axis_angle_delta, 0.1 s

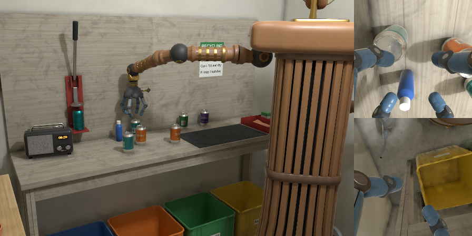R 507 -100 -5, 0 0 -100, 34 94 0, 50, tips 0 -35 179, 146 0 158, 0 35 179, -146 0 157. L 233 1016 179, -1 0 -100, -9 -100 0, 81, tips 0 50 178, 50 0 178, 0 -50 179, -50 1 179. Base. Camera -1886 387 739, 95 15 -26, 16 -99 1

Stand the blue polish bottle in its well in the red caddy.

right position: -0.2 0.1 0.1; rotation: -0.64 -0.75 0.18 0.1; gripper: 4.9; thumb: 0.0 0.0 0.0; index: 0.0 0.0 0.0; middle: 0.0 0.0 0.0; ring: 0.0 0.0 0.0
left position: -0.2 0.1 0.0; rotation: -0.62 -0.71 0.34 0.1; gripper: 8.1; index: 0.0 0.0 0.0; middle: 0.0 0.0 0.0; ring: 0.0 0.0 0.0
base: -2.3 2.6 0.0
